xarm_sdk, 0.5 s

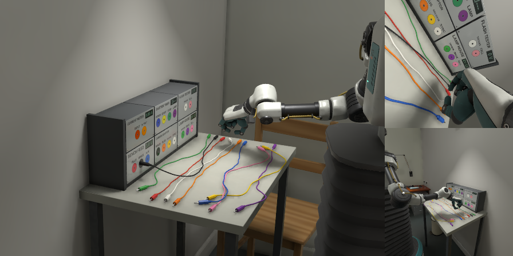R 424 -565 62, 3 -44 -90, 97 -19 13, 5, tips 18 33 106, 18 62 108, 6 43 74, -10 40 66, -21 39 59. Base. Camera 296 1158 621, 15 -94 -30, -99 -17 2
arm.set_servo_cartesian([424.1, -564.8, 61.6, 172.1, 24.9, 75.6])
arm.set_gripper_position(40)
arm.move_thumb(17.8, 32.9, 105.9)
arm.move_index(18.3, 61.6, 107.5)
arm.move_middle(6.2, 43.3, 74.3)
arm.move_ring(-9.9, 40.0, 65.7)
arm.move_little(-21.4, 39.4, 59.2)
base.move(0.0, 0.0, 0.0)

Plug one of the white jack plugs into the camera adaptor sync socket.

arm.set_servo_cartesian([433.9, -626.6, 52.9, 181.2, 33.0, 99.9])
arm.set_gripper_position(42)
arm.move_thumb(17.8, 32.7, 106.0)
arm.move_index(18.3, 61.7, 107.6)
arm.move_middle(6.2, 43.3, 74.5)
arm.move_little(-21.2, 39.5, 59.3)
base.move(0.0, -0.2, 0.0)
